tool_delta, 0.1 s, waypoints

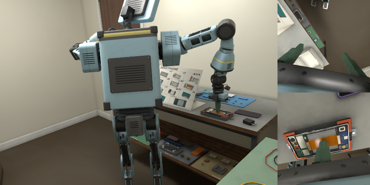R 463 572 1358, 0 100 1, 67 0 -75, 0. L -210 249 1816, 0 100 0, -100 0 4, 110. Base. Camera 613, -2 29 96, 100 9 0

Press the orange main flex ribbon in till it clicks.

R500500508501500501500 L500500499500500500500 B501500500
